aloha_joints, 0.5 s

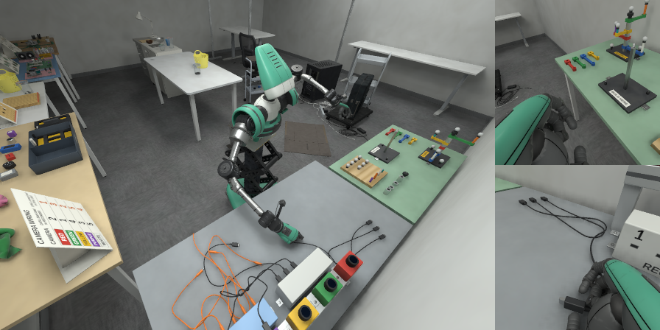R joints 27 57 -10 68 95 -59 -15, 547 -450 788, -1 50 -86, 100 1 -1, 17, tips 17 24 106, 17 69 107, 6 43 74, -10 40 66, -21 39 60. L joints 60 117 -55 131 -121 54 -69, 440 470 990, 44 -20 -88, -42 -91 0, 14, tips 17 -27 107, 17 -68 108, 6 -43 74, -10 -40 66, -21 -39 59. Torso joints 214. Base. Camera 678 -1036 1748, -44 59 -68, 79 61 2
[1.051, 2.033, -0.957, 2.280, -2.112, 0.951, -1.201, 0.14, 0.017, -0.027, 0.107, 0.017, -0.068, 0.108, 0.006, -0.043, 0.074, -0.010, -0.040, 0.066, -0.021, -0.039, 0.059, 0.466, 0.992, -0.169, 1.184, 1.667, -1.031, -0.267, 0.18, 0.017, 0.024, 0.106, 0.017, 0.069, 0.107, 0.006, 0.043, 0.074, -0.010, 0.040, 0.066, -0.021, 0.039, 0.060, 0.214, 0.000, 0.000, 0.000]

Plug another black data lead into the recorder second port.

[1.051, 2.033, -0.957, 2.280, -2.112, 0.951, -1.201, 0.14, 0.017, -0.027, 0.107, 0.017, -0.068, 0.108, 0.006, -0.043, 0.074, -0.010, -0.040, 0.066, -0.021, -0.039, 0.059, 0.470, 0.969, -0.176, 1.154, 1.662, -1.021, -0.296, 0.18, 0.017, 0.024, 0.106, 0.017, 0.069, 0.107, 0.006, 0.043, 0.074, -0.010, 0.040, 0.066, -0.021, 0.039, 0.060, 0.214, 0.000, 0.000, 0.000]
